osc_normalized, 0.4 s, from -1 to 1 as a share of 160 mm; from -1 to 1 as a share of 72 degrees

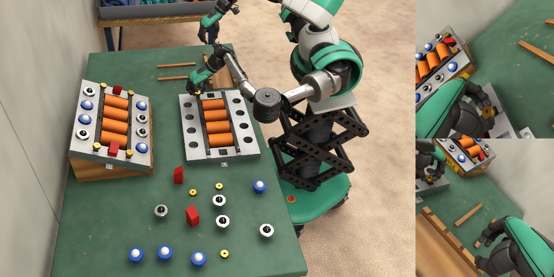R 463 -280 140, 0 0 -100, 97 25 0, 24, tips 15 27 124, 24 66 125, 6 66 126, -10 40 66, -21 39 59. L 548 -6 57, 1 -1 -100, -100 0 -1, 18, tips 15 -28 124, 23 -62 125, 5 -61 125, -10 -43 56, -22 -42 51. Base. Camera 657 1311 1061, -8 -71 -70, -99 12 0

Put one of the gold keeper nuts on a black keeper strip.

[0.000, 0.000, 0.000, 0.000, 0.000, 0.000, 0.51, 0.000, 0.000, 0.000, 0.000, 0.000, 0.000, 0.000, 0.000, 0.000, 0.000, 0.000, 0.000, 0.000, 0.000, 0.000, -0.005, 0.050, 0.059, 0.000, 0.000, 0.000, 0.50, -0.009, 0.115, 0.028, 0.009, -0.072, 0.018, 0.000, -0.061, 0.015, 0.000, 0.000, 0.000, 0.000, 0.000, 0.000, 0.000, 0.000, 0.000]
